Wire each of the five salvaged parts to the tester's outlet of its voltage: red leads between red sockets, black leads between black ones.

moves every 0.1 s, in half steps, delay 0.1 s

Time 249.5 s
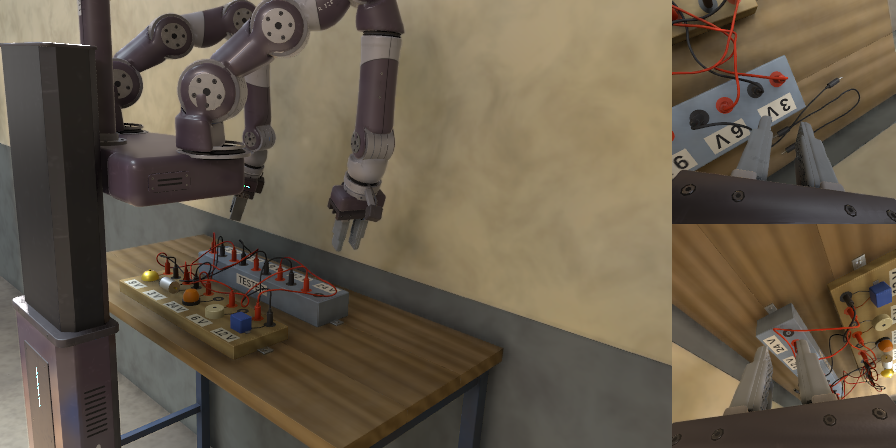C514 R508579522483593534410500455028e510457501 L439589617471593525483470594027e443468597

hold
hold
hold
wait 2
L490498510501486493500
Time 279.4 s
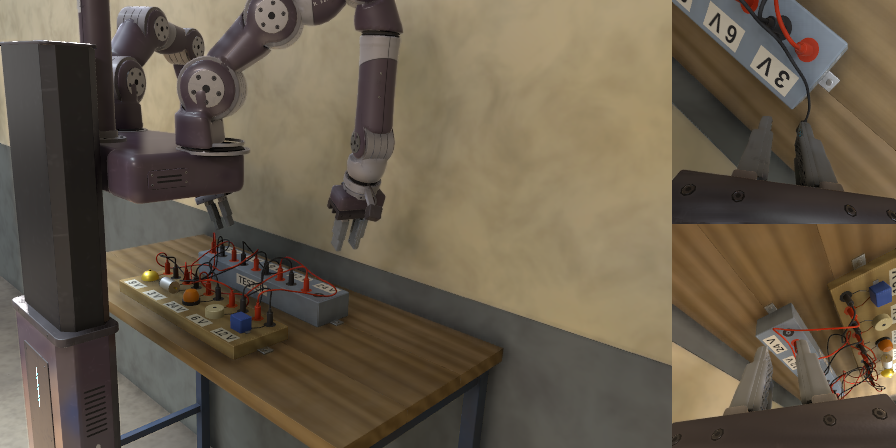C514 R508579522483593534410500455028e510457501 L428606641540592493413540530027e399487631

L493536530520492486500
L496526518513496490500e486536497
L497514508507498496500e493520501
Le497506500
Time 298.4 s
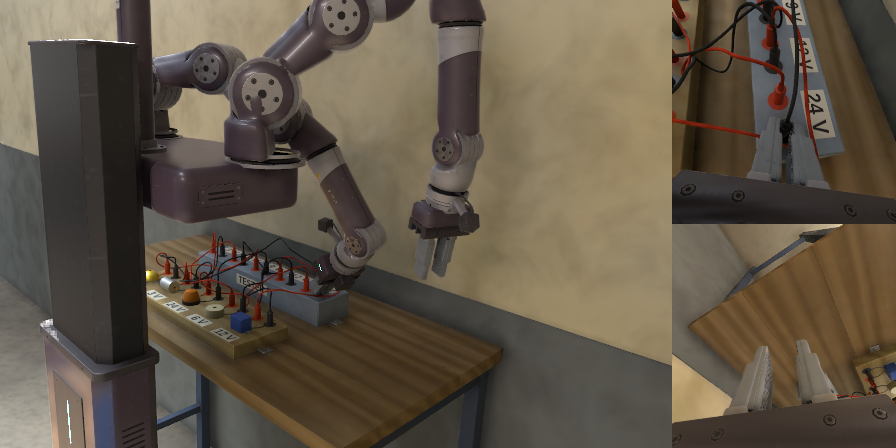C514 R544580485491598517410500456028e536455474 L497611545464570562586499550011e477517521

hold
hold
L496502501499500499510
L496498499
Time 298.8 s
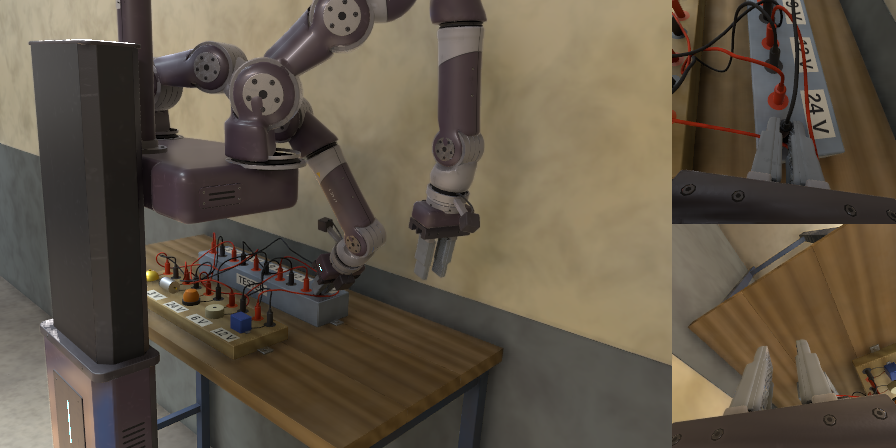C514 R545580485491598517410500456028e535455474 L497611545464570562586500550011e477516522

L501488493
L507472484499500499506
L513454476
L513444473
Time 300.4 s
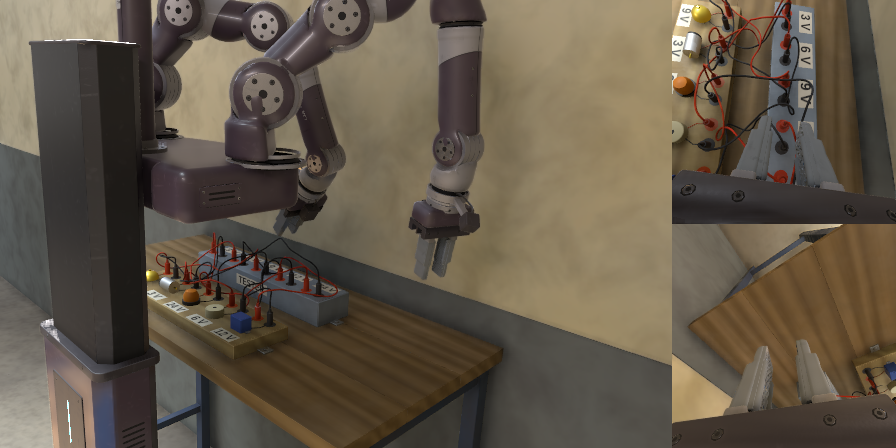C514 R545580485491598517410500456028e536455474 L473583564462579549577497564027e466475537

L422498567496490496500
L422498567496488496500
L422498564496488496500
Re501500499 L422498564496490496500e445490555
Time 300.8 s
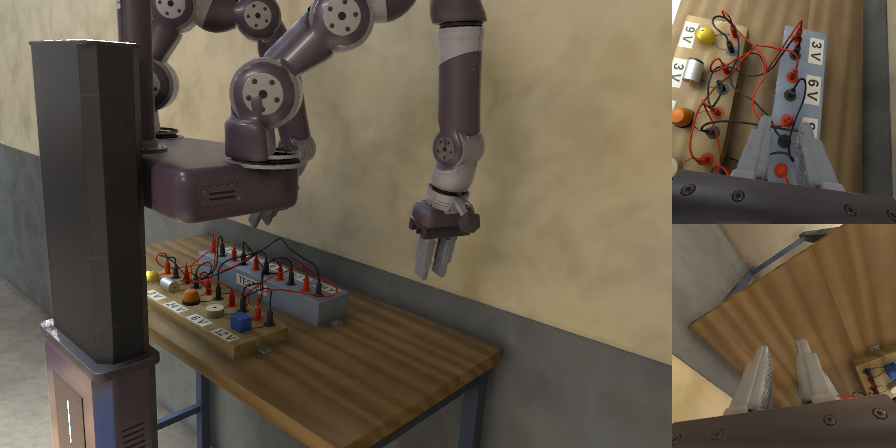C514 R545580485491598517410500456028e536455474 L457582578461582542571497570027e459469550

Re503500497 L421498565497490494500e428496550
Re504500499 L422498567499490496500e422498544
L422498567499490496500e432498545
L422498567496490496500e441496548
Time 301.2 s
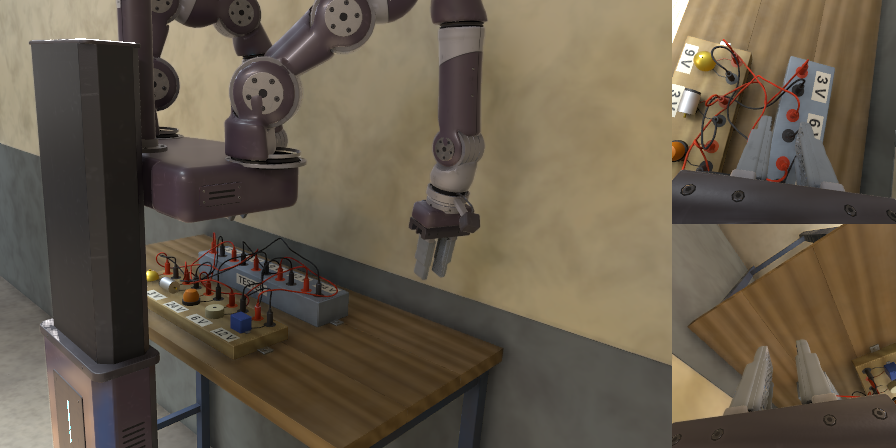C514 R545580485491598517410500456028e536455474 L441582592461585536565497576027e445467562

L422498567496488496500
L422498567497488494500
L424496565499490496500
L424496568497490497500
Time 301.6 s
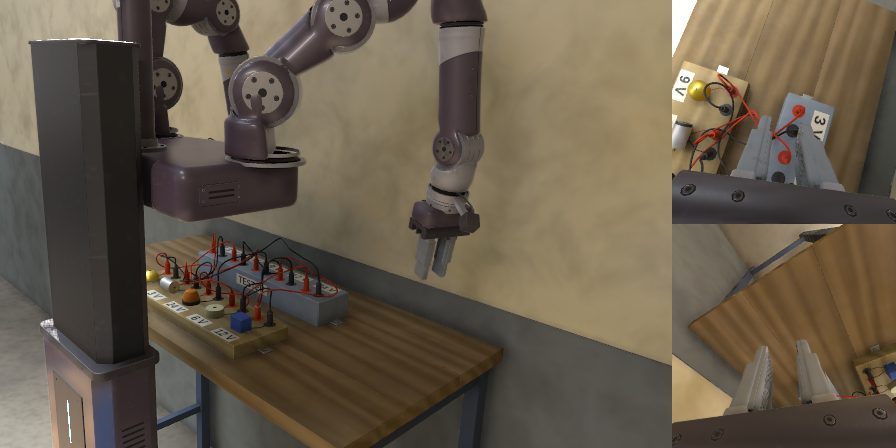C514 R545580485491598517410500456028e536455474 L423582608462588529557498582027e429466574

L427498565496490496500
R497498500500500500540 L432498560497490494540
R497498500500500500540 L439496553499490496540
R499498499500500500540 L449496545497490497540
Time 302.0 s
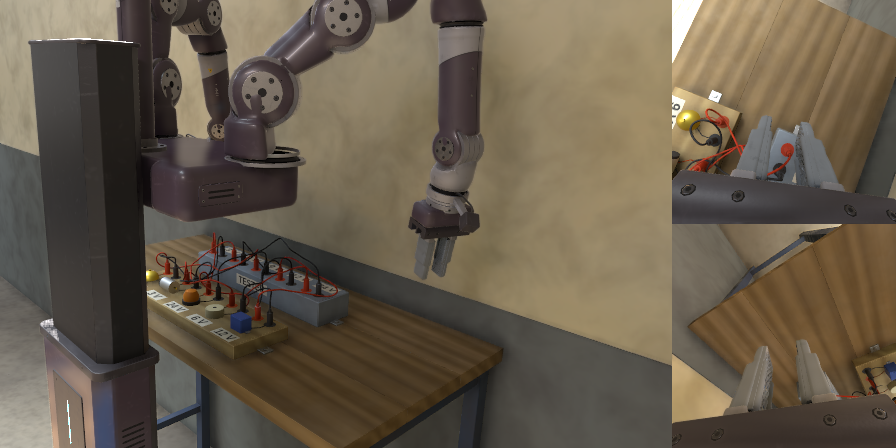C514 R544580485491598517410500456040e536455474 L410582620464590524552498585036e421466582

L458498537496488496514
L468498530496488496500
L477498520497492497500
L486498511499496499500
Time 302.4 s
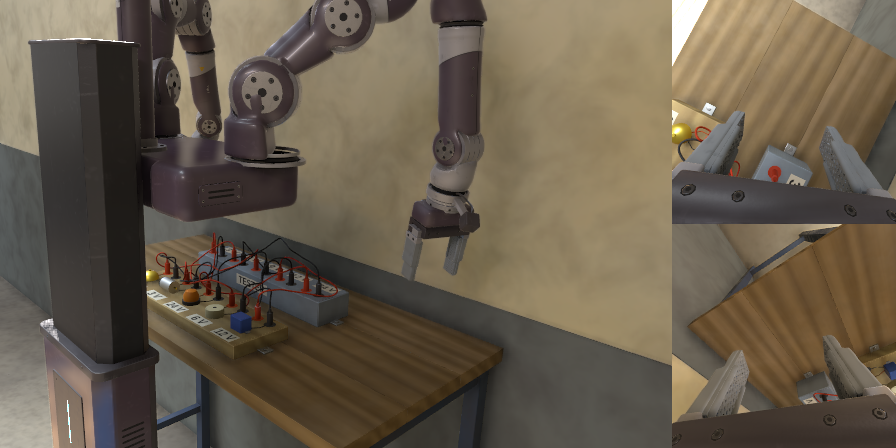C514 R544579485491598517410500456080e536455474 L401582628465592517544500590080e415466590

hold
hold
hold
hold
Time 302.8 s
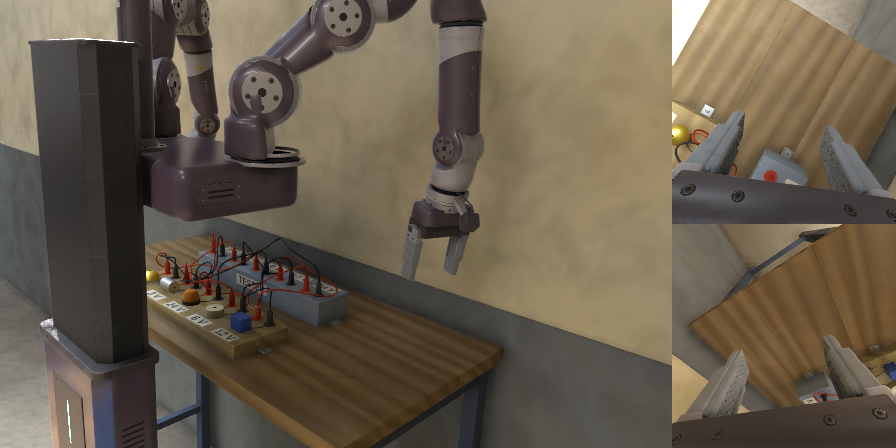C514 R544579485491598517410500456080e536455474 L399582630465592516543500590080e414466592

hold
L499500499
hold
hold
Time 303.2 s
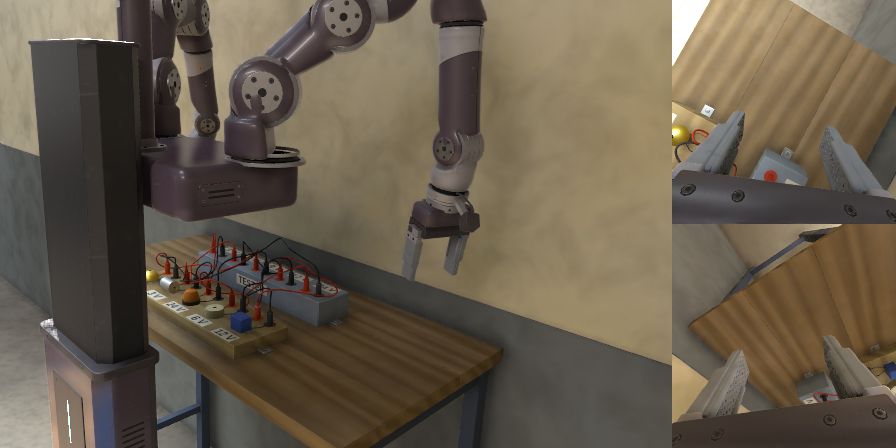C514 R544579485491598517410500456080e536455474 L399582630465592516543500590080e414466592

hold
hold
hold
hold
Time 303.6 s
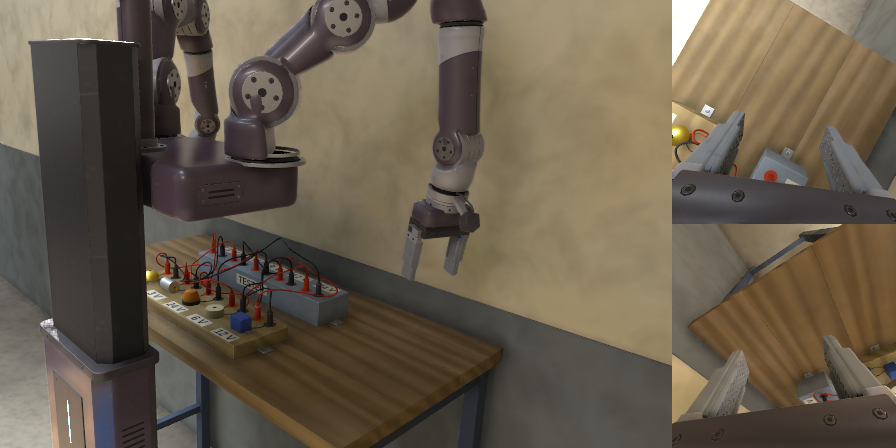C514 R544579485491598517410500456080e536455474 L399582630465592516543500590080e414466592

done
